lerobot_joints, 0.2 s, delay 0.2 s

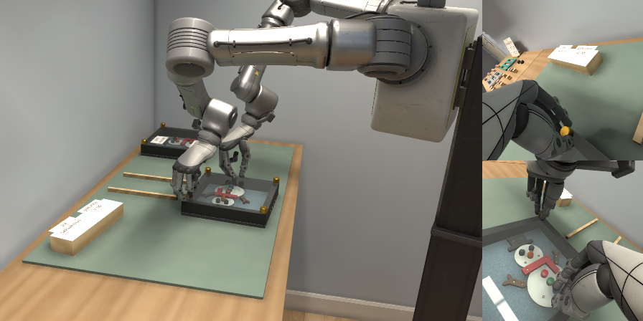R joints 101 23 -128 97 -138 12 -79, 510 15 71, -25 5 -97, 73 66 -15, 5, tips 17 40 134, 25 61 135, 7 61 136, -11 43 72. L joints 80 40 -105 91 -112 88 -25, 553 221 67, 0 0 -100, -18 -98 1, 9, tips 17 -39 134, 26 -65 135, 6 -63 135, -11 -43 68. Torso joints 811. Base. Camera -134 1256 635, 43 -83 -35, -88 -48 6
{"right_j1.pos": 101.4, "right_j2.pos": 22.9, "right_j3.pos": -128.5, "right_j4.pos": 97.3, "right_j5.pos": -138.0, "right_j6.pos": 12.5, "right_j7.pos": -78.7, "right_grip.pos": 5, "right_thumb_x.pos": 16.8, "right_thumb_y.pos": 40.1, "right_thumb_z.pos": 134.3, "right_index_x.pos": 25.4, "right_index_y.pos": 61.3, "right_index_z.pos": 135.5, "right_middle_x.pos": 6.8, "right_middle_y.pos": 61.2, "right_middle_z.pos": 135.6, "right_ring_x.pos": -10.7, "right_ring_y.pos": 43.1, "right_ring_z.pos": 71.7, "left_j1.pos": 79.7, "left_j2.pos": 39.7, "left_j3.pos": -105.2, "left_j4.pos": 91.2, "left_j5.pos": -112.4, "left_j6.pos": 87.6, "left_j7.pos": -25.5, "left_grip.pos": 9, "left_thumb_x.pos": 16.6, "left_thumb_y.pos": -38.6, "left_thumb_z.pos": 133.8, "left_index_x.pos": 25.5, "left_index_y.pos": -65.4, "left_index_z.pos": 135.0, "left_middle_x.pos": 6.2, "left_middle_y.pos": -62.8, "left_middle_z.pos": 135.5, "left_ring_x.pos": -10.6, "left_ring_y.pos": -43.4, "left_ring_z.pos": 68.2, "t1.pos": 810.8, "forward.pos": 0.0, "left.pos": 0.0, "turn_left.pos": 0.0}

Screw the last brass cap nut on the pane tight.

{"right_j1.pos": 101.4, "right_j2.pos": 22.6, "right_j3.pos": -128.9, "right_j4.pos": 96.9, "right_j5.pos": -137.8, "right_j6.pos": 11.8, "right_j7.pos": -78.6, "right_grip.pos": 13, "right_thumb_x.pos": 17.2, "right_thumb_y.pos": 39.9, "right_thumb_z.pos": 134.4, "right_index_x.pos": 25.4, "right_index_y.pos": 61.4, "right_index_z.pos": 135.5, "right_middle_x.pos": 7.8, "right_middle_y.pos": 76.7, "right_middle_z.pos": 141.9, "right_ring_x.pos": -10.7, "right_ring_y.pos": 43.1, "right_ring_z.pos": 71.8, "left_j1.pos": 84.3, "left_j2.pos": 43.6, "left_j3.pos": -112.4, "left_j4.pos": 103.9, "left_j5.pos": -128.4, "left_j6.pos": 76.0, "left_j7.pos": -39.6, "left_grip.pos": 0, "left_thumb_x.pos": 17.6, "left_thumb_y.pos": -56.6, "left_thumb_z.pos": 127.8, "left_index_x.pos": 23.8, "left_index_y.pos": -55.7, "left_index_z.pos": 131.6, "left_middle_x.pos": 5.8, "left_middle_y.pos": -52.2, "left_middle_z.pos": 130.6, "left_ring_x.pos": -10.5, "left_ring_y.pos": -44.4, "left_ring_z.pos": 63.1, "t1.pos": 806.9, "forward.pos": 0.0, "left.pos": 0.1, "turn_left.pos": 0.0}
